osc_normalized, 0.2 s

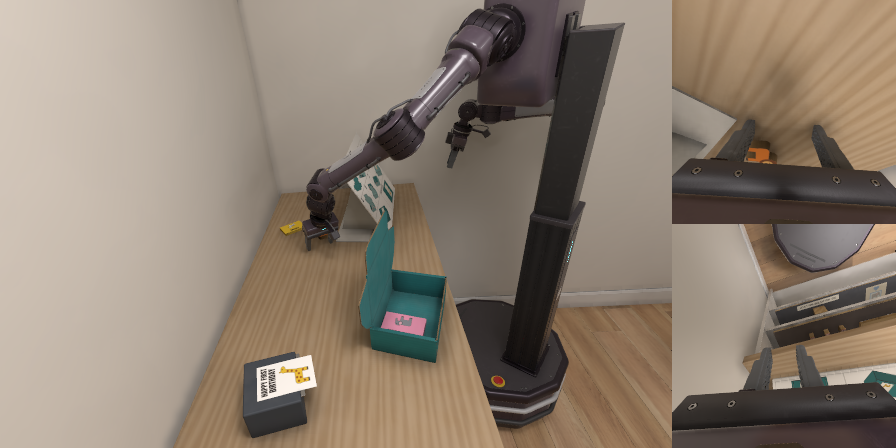R 295 -107 962, 23 11 -97, -44 90 0, 30. L 489 458 837, 36 -15 -92, 39 92 0, 71. Base. Camera -285 1129 1494, 62 -61 -50, -74 -66 -11

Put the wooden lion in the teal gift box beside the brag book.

[0.000, 0.000, 0.000, 0.000, 0.000, 0.000, 0.46, 0.002, 0.001, 0.018, 0.000, 0.000, 0.000, -0.29, 0.000, 0.000, 0.000]
